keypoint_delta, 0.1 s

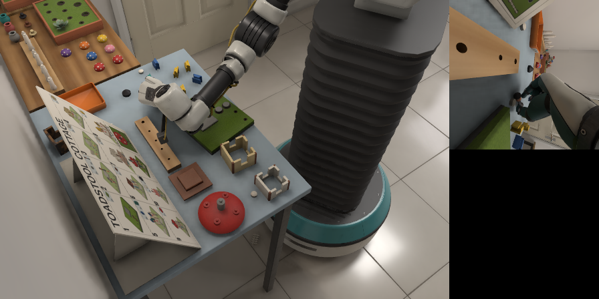R -202 865 841, 22 69 69, -95 1 30, 10, tips 15 29 125, 15 64 126, 6 44 74, -10 40 66, -21 39 60. Base. Camera 1684, -2 80 60, 100 2 0

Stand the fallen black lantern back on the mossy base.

R500507501503500498495500500t500500500i500500500m500500499r500500500l500500500
